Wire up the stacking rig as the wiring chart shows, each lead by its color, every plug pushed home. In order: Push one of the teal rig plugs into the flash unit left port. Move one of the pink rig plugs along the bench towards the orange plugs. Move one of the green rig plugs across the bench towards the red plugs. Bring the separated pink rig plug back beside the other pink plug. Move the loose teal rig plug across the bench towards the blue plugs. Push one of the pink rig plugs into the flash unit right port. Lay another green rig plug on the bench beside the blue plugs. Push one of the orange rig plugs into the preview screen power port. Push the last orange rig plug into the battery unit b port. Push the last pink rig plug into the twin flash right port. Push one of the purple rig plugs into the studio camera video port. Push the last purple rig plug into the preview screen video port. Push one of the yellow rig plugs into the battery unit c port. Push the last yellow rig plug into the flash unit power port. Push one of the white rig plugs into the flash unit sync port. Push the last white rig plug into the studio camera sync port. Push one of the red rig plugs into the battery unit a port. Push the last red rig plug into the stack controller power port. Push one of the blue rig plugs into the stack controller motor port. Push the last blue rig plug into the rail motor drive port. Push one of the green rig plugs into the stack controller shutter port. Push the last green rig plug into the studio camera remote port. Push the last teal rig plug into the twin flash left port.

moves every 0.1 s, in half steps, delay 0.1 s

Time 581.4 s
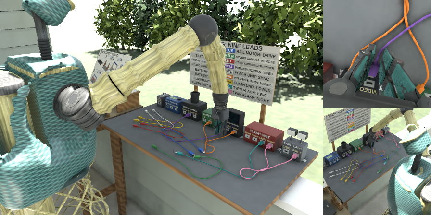C522 R582673579507600506433500574019e539527503

R506498508
R506500508
R505498510
R505498510
R506500508
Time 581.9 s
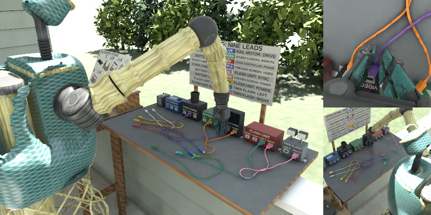C522 R584673582507600506433500574019e540528505

R506500508e505510497
R506498508
R509498508
R509498508
R500500500
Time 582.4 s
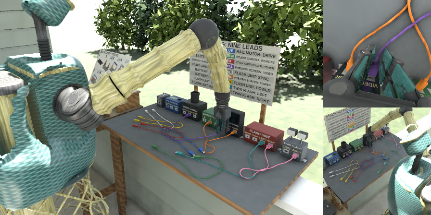C522 R585673582506600505432500573019e541531504

hold
hold
hold
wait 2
R500498500
R498498499
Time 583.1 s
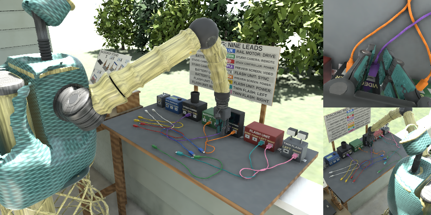C522 R584673582507600506432500574019e540530504

R497496497
hold
R500498500
R505500504
R506500508
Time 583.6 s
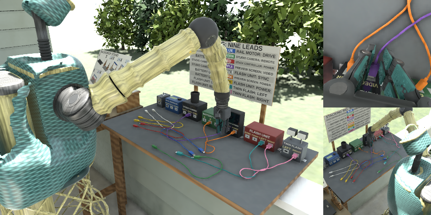C522 R585672582507600506433500574019e540530504

R506498508
R508500509
R511500512
R511500512
R514500515
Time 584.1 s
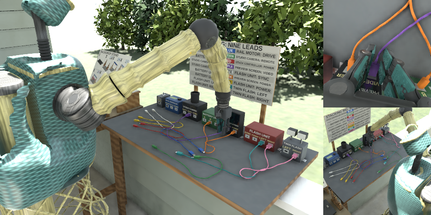C522 R586672584507600506433500574019e541531505

R511500512
hold
R509500511
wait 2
R503500505
R499500502503500497514
